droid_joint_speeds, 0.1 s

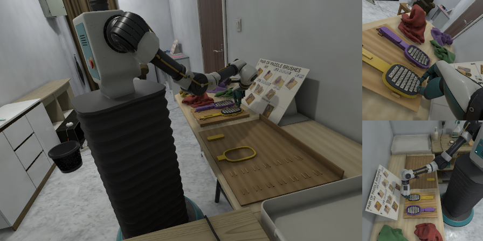R joints 41 -1 57 33 -80 -65, 590 -126 70, 0 0 -100, 43 90 0, 4, tips 15 33 124, 16 60 126, 6 44 74, -10 40 66, -21 39 60. Torso joints 413. Base. Camera -270 -858 525, 48 77 -42, 80 -58 -14

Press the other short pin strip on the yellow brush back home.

[-0.03, -0.01, 0.20, -0.02, -0.14, 0.09, 0.97, 0.000, 0.000, 0.000, 0.000, 0.000, 0.000, 0.000, 0.000, 0.000, 0.000, 0.000, 0.000, 0.000, 0.000, 0.000, 0.001, 0.000, 0.000, 0.00]
